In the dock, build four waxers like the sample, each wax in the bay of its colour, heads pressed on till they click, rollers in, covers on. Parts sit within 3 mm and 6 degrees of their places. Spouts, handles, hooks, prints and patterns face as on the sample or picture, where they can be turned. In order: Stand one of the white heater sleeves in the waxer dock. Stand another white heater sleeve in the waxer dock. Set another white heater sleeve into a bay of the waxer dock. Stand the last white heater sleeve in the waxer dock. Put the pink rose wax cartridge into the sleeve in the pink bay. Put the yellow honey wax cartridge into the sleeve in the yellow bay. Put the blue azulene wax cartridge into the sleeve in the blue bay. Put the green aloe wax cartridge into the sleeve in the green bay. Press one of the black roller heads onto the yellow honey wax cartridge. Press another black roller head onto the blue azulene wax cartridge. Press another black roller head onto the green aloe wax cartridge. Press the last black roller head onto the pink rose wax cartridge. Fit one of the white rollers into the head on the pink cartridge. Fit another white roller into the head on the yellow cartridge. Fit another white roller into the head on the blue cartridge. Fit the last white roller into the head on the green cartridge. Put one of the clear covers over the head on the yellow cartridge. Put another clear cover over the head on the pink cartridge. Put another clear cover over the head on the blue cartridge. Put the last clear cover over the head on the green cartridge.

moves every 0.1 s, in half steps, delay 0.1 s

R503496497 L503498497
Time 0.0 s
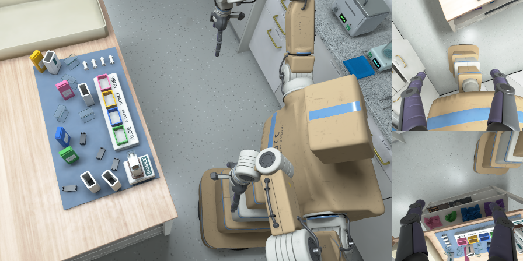C566 R546738458500600500504500400126t500426646i500574647e601661450 L555739307500600500496500600126t500575646i500426647e569659253

B500499502
B500498508
B501496517
B502494526
B502492534
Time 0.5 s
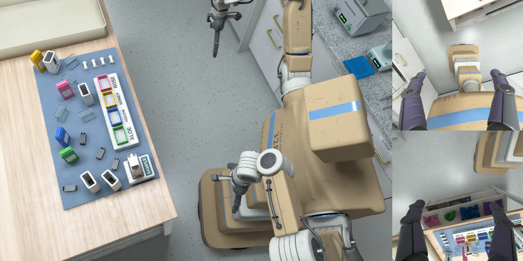C566 R540738456500600500508500400126t500426646i500574647e595661451 L555739305500600500492500600126t500575646i500426647e572659252

R501498499 B502490542
B503489551
B504487558
B504485563
B504484568
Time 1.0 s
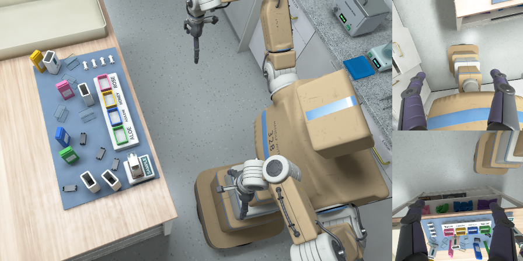C566 R516738445500600500527500404126t500426646i500574647e571661450 L559739299500600500473500596126t500575646i500426647e585659251

B505483574
B505482577
B505481583
B505481583
B506480586
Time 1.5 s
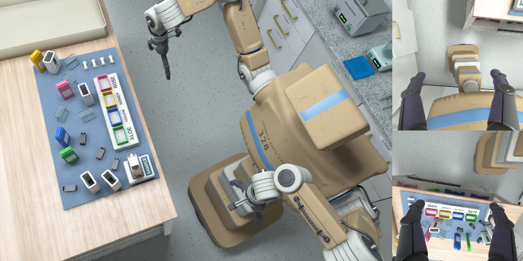C566 R484738419500600500553500415126t500426646i500574647e535661440 L567739292500600500447500585126t500575646i500426647e606659253

B506480586
B506481585
B505481584
B505482582
B505482578
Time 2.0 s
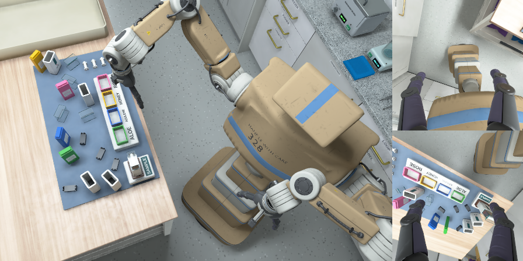C566 R459738383500600500576500435126t500426646i500574647e502661418 L577739287500600500424500565126t500575646i500426647e627659261

B505483575
B505484570
B504485565
B503486558
B503488552
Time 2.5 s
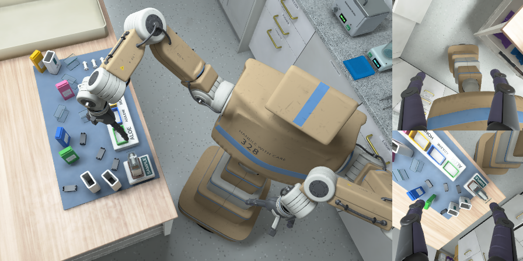C566 R449738351500600500589500455126t500426646i500574647e484661398 L585739285500600500411500545126t500575646i500426647e638659270

B503490543
B502492535
B501493528
B501495519
B501498510
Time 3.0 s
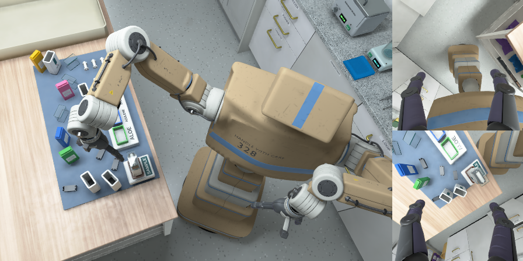C566 R446738332500600500595500468126t500426646i500574647e473661380 L590739285500600500405500532126t500575646i500426647e646659279

hold
hold
hold
hold
hold
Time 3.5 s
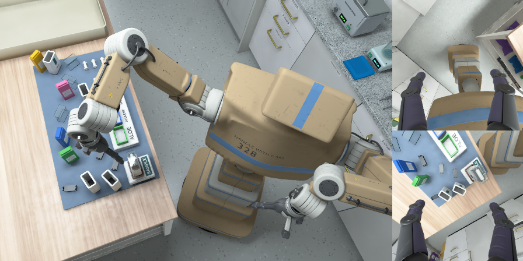C566 R446738331500600500595500468126t500426646i500574647e473661379 L591739285500600500405500532126t500575646i500426647e646659280

hold
hold
R504486502500494500500t500505500i500494500
R504478502500488500500t500512500i500488500
R501474499500484500500t500511500i500489500
R497478494500480500500t500510499i500490499
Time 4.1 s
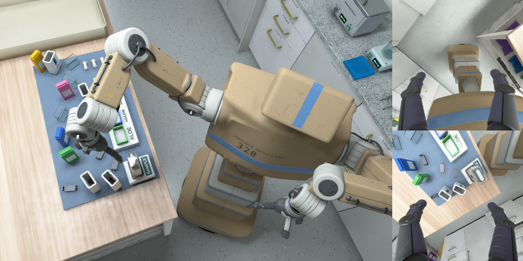C566 R446735331500600500596500473114t500434647i500565647e475659378 L591739285500600500405500532126t500575646i500426647e646659280

R490498490500476500500t500507500i500489500
R483520488500472500500t500506500i500489500
R481536488500470500500t500505500i500488500
R482542487500466500500t500506500i500489500
R488546490500464500500t500507500i500489500
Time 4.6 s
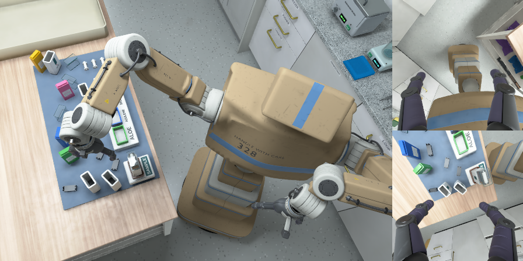C566 R442739328501600501600499497087t500445646i500548647e472661373 L591739285500600500405500532126t500575646i500426647e646659280

R490548490500464503500t500508500i500488500
R496548490499464501500t500508500i500489500
R502550493499464501500t500508500i500495500
R506550495499464501500t500508500i500496500
R513550496500464500500t500509500
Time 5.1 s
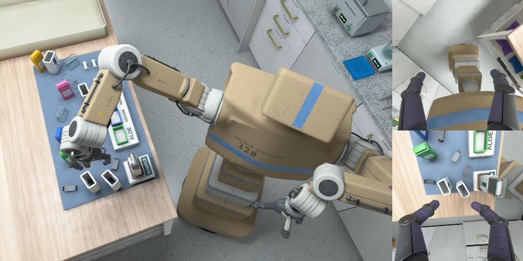C566 R440753325500600501595500530061t500457646i500535647e468666370 L591739285500600500405500532126t500575646i500426647e646659280

R520546498500464500500t500502500i500493499
R526546498497464500500t500509498i500483496
R527546499497464500500t500503499i500496499
R523546501499464501500t500503500i500505501
R520544501499468501500
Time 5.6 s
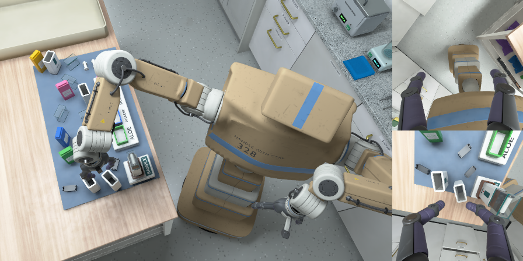C566 R445766324500600501580499559041t500467645i500524645e465670369 L591739285500600500405500532126t500575646i500426647e646659280

R514538500499472499500
R508526500499480499500i500503500
R506516503500488500500
R504506502499494501500
R503502503
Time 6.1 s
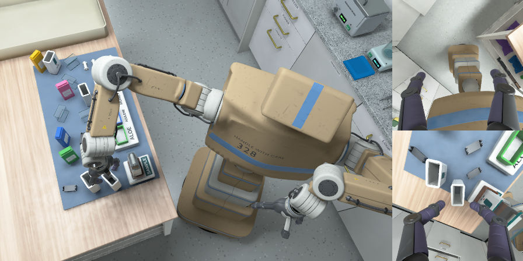C566 R447775323500600500567499574050t500467646i500533646e463673368 L591739285500600500405500532126t500575646i500426647e646659280

R503500503
hold
hold
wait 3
R504494502
R506492503
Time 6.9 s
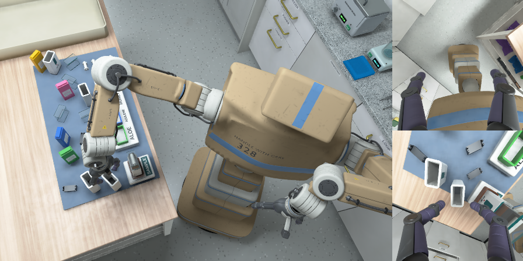C566 R447775323500600500567500574050t500467646i500533646e463673368 L591739285500600500405500532126t500575646i500426647e646659280

hold
hold
hold
R501508501
R501520501
R501536501
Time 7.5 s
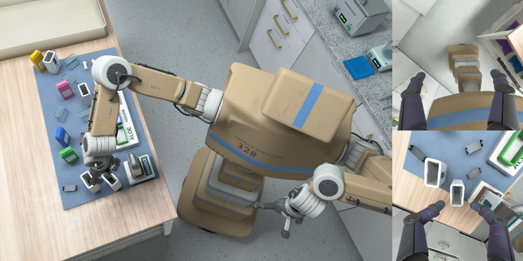C566 R447776324500600500567500574050t500467646i500533646e462674368 L591739285500600500405500532126t500575646i500426647e646659280

R501546501
R501548501t500504499i500493499
R504542502t500504500i500495500
R504530502t500504500
R504516502t500504501i500496501
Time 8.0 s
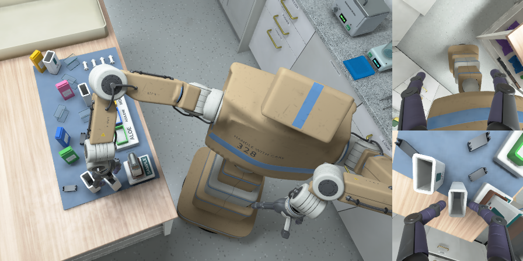C566 R447788324500600500567500574042t500470645i500528646e459681364 L591739285500600500405500532126t500575646i500426647e646659280

R503506503t500504500i500496500
Rt500504500i500495500
Rt500505500i500495500
Rt500501500i500499500
R501494501t500505498i500490497
R501486501500502500500t500511496i500482493
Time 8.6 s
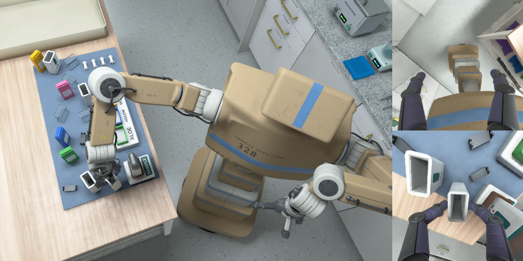C566 R447790324500600500567500574034t500475646i500525647e459682364 L591739285500600500405500532126t500575646i500426647e646659280

R501472501500504500500t500515495i500477491
R501452504500508500500i500478492
R501436507500510500500t500515495
R498436513501512501500
R495442518501512501500
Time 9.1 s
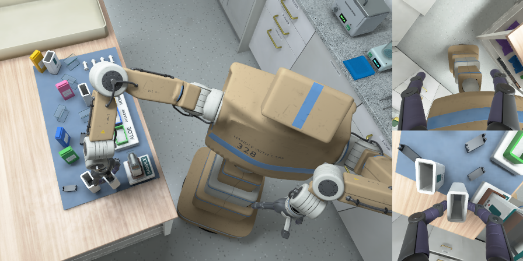C566 R446782324500600500571500571031t500475646i500523646e460677367 L591739285500600500405500532126t500575646i500426647e646659280

R491452528500510500500
R485460536500510500500
R480472543500512500500
R479484550500512500500
R483494557501512501500
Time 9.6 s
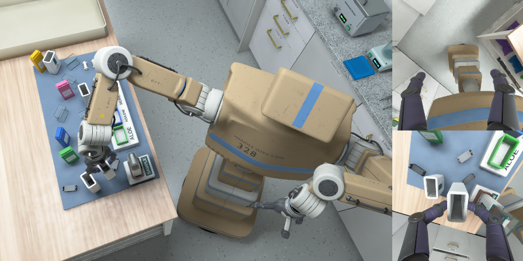C566 R442771333500600499578500562031t500475646i500523646e463673379 L591739285500600500405500532126t500575646i500426647e646659280

R488498566503514500500
R496498575503514500500
R506498579500514500500
R517500585500516500500
R526500586501518501500
